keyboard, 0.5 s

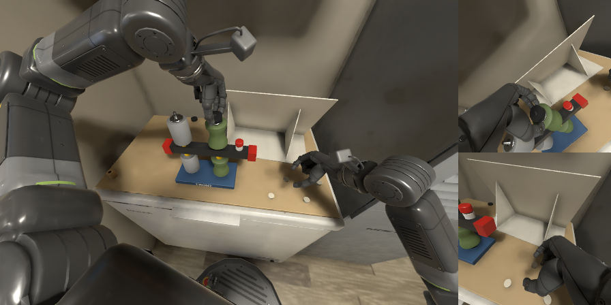R 196 398 267, -50 87 8, 15 0 99, 32, tips 16 15 124, 15 79 125, 6 43 74, -10 40 66, -22 39 59. L -41 218 333, 0 100 -1, -28 0 -96, 36, tips 15 -21 124, 24 -72 126, 6 -72 126, -10 -40 66, -21 -39 59. Base. Head 23 44. Camera 1357, -2 73 68, 100 2 0

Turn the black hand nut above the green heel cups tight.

L> f1 w1 e23 x22 thumb 1 -8 -2 index -1 5 -2 middle 0 4 -3 ring 0 0 -1 little 0 0 -2
